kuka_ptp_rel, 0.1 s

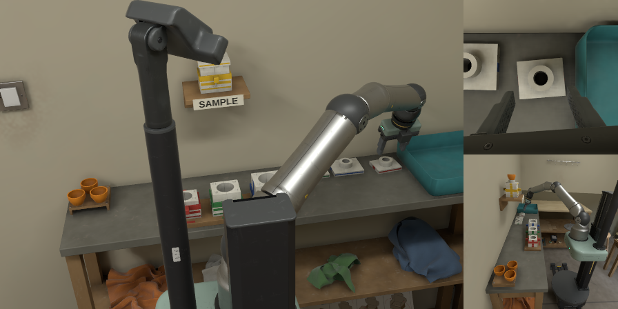R joints 57 54 10 56 12 59 -63, 537 -532 82, 37 3 -93, 9 -100 0, 66. Torso joints 476. Base. Camera -904 127 936, 87 -10 -49, -14 -99 -6

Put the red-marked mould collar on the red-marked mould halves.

PTP_REL {A1 -0.44, A2 1.16, A3 -0.04, A4 -0.51, A5 -0.06, A6 -0.73, A7 0.13}
